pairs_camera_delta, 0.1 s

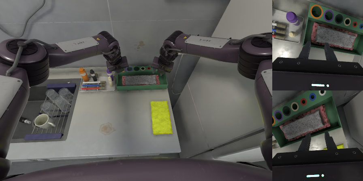R 133 -110 801, -10 31 94, 96 30 1, 39. L -91 -119 798, 10 27 96, 97 -24 -4, 39. Base. Camera 766, 0 -56 -83

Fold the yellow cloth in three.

R: position x=+2 y=+17 z=-5 rotation rx=-3.1 ry=+2.8 rz=+6.0 grip=+4 | L: position x=-11 y=+10 z=-6 rotation rx=-1.6 ry=-1.3 rz=-2.8 | base forward=+0 left=+0 turn_left=+0.0
